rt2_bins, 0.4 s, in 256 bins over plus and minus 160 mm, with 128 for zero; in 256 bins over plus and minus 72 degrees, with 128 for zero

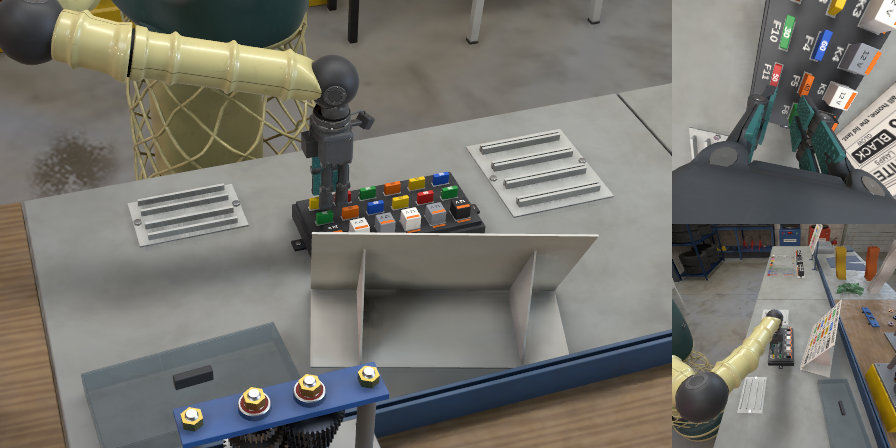R 691 -185 93, 0 0 -100, 96 -27 0, 29. Base. Camera 1934 -1038 1336, -62 43 -66, 56 83 2

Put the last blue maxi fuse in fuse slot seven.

0 126 119 117 128 128 128 188 128 128 128
